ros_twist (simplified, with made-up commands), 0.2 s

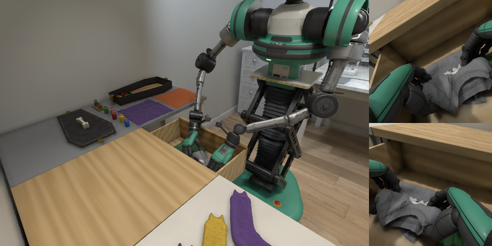R 416 -189 633, 1 48 -88, 100 -2 1, 41, tips 14 19 124, 21 75 125, 4 75 125, -12 76 122, -28 78 109. L 417 -76 634, 1 -19 -98, -100 0 -1, 41, tips 15 -19 125, 21 -75 126, 4 -75 126, -12 -76 121, -28 -77 110. Base. Camera 1038 396 1330, -59 -63 -50, -71 70 -5

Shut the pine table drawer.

right_twist: {linear: {x: -0.016, y: 0.001, z: 0.001}, angular: {x: 0.00, y: 0.02, z: 0.00}}
right_gripper: {position: 0.050}
right_thumb: {thumb_x: 0.002, thumb_y: -0.014, thumb_z: 0.000}
right_index: {index_x: 0.000, index_y: 0.015, index_z: 0.000}
right_middle: {middle_x: 0.000, middle_y: 0.015, middle_z: 0.000}
right_ring: {ring_x: 0.000, ring_y: 0.015, ring_z: 0.000}
right_little: {little_x: 0.000, little_y: 0.010, little_z: 0.000}
left_twist: {linear: {x: -0.011, y: 0.000, z: -0.001}, angular: {x: 0.00, y: 0.05, z: 0.00}}
left_gripper: {position: 0.048}
left_thumb: {thumb_x: 0.000, thumb_y: 0.011, thumb_z: 0.000}
left_index: {index_x: 0.000, index_y: -0.011, index_z: 0.000}
left_middle: {middle_x: 0.000, middle_y: -0.011, middle_z: 0.000}
left_ring: {ring_x: 0.000, ring_y: -0.011, ring_z: 0.000}
left_little: {little_x: 0.000, little_y: -0.012, little_z: 0.000}
cmd_vel: {linear: {x: 0.000, y: 0.000}, angular: {z: 0.00}}
